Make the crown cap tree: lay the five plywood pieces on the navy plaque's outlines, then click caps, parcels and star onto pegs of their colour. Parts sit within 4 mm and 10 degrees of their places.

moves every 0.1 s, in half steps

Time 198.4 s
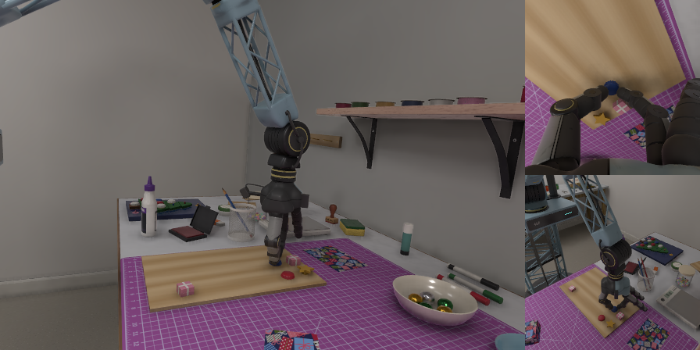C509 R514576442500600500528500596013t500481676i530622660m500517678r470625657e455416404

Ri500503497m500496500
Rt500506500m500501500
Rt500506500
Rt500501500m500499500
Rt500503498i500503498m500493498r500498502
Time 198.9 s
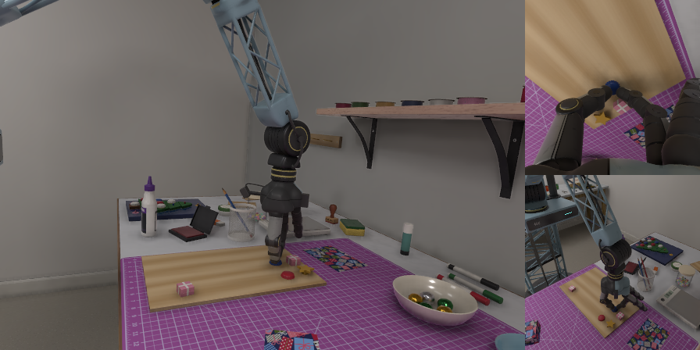C509 R514576442500600500528500596006t500487677i530621660m500516678r470625657e455415404

Rt500505497i500499501m500488496r500493506
Rt500507496i500494505m500486495
Ri500492506m500487495r500492506
R500496500i500491507r500492506
R498488501i500492506r500492506
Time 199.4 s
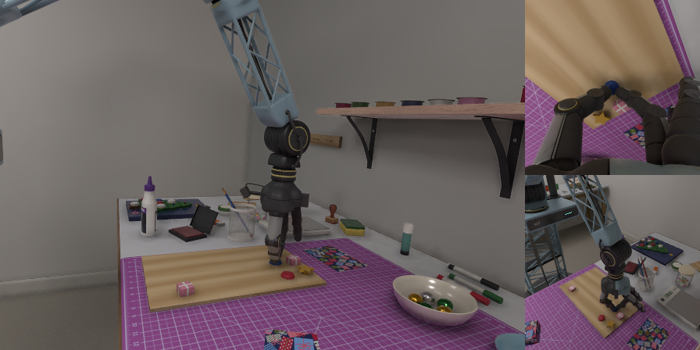C509 R514576442500600500528500596006t500486676i530614666m500515678r470614665e455415403

R497476503i500492505r500492505
R494464506r500492505
R490450514i500497502r500492505
R484438520500498500500i500495503r500492505
R475424532i500494503r500492505
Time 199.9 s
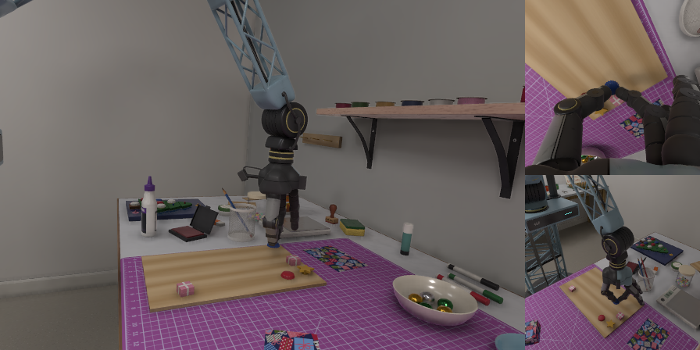C509 R511564445500600500527500596006t500486676i530605672m500515678r470603673e450409403

R465416541500496500500i500496502r500494503
R456412552i500497501
R448414559498496501500i500496502
R444420567498496501500r500498501
R440428573500496500500i500495502r500497501
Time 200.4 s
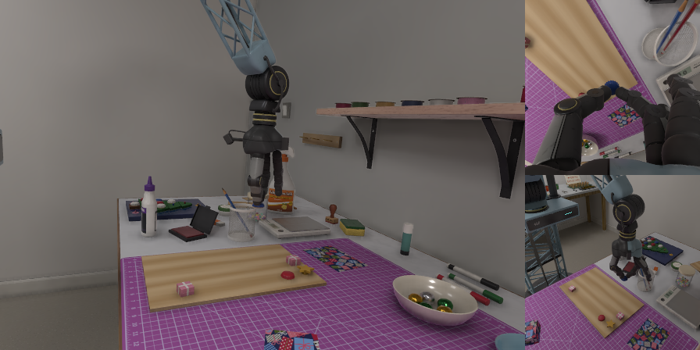C509 R499543459501600500524500597006t500486676i530598675m500515678r470597675e436396405

R435438578501496502500
R432446582501496502500
R428456587501496502500
R425466586498496501500
R424474589498494501500
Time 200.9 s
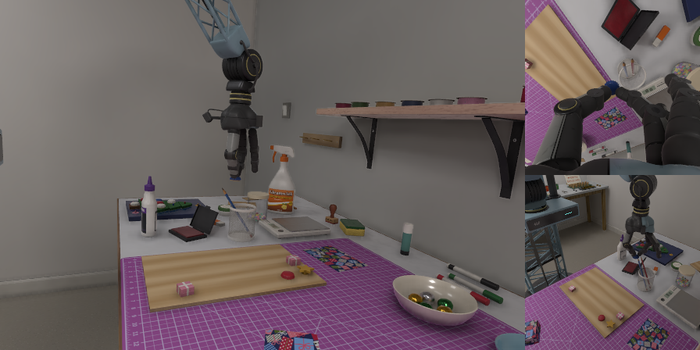C509 R481532480500600500521500598006t500486676i530595676m500515678r470595676e423389412

R425484590
R423494593501496502500
R423504591503496501500
R423512591502496499500
R424520589500496500500
